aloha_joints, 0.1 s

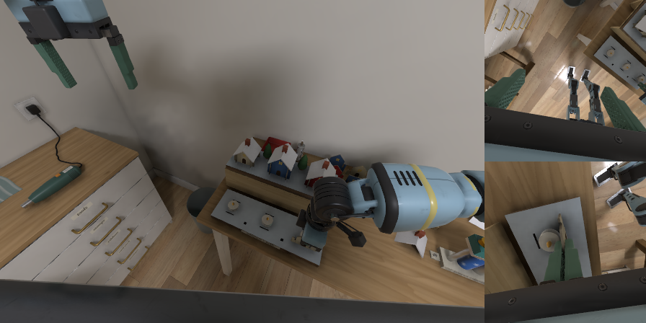R joints 96 41 -110 120 -109 71 16, 355 -168 868, 0 0 -100, -92 39 0, 2. L joints -18 145 40 88 135 -87 31, 471 287 1261, 1 0 -100, 0 -100 0, 110. Torso joints 491. Base. Camera 128 4 1415, 69 3 -72, 5 -100 0
[-0.306, 2.535, 0.707, 1.530, 2.351, -1.513, 0.536, 1.00, 1.667, 0.721, -1.922, 2.093, -1.905, 1.247, 0.271, 0.02, 0.491, 0.000, 0.000, 0.000]

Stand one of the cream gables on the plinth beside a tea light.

[-0.307, 2.535, 0.707, 1.530, 2.351, -1.513, 0.536, 1.00, 1.666, 0.721, -1.923, 2.092, -1.906, 1.246, 0.271, 0.18, 0.491, 0.000, 0.000, 0.001]
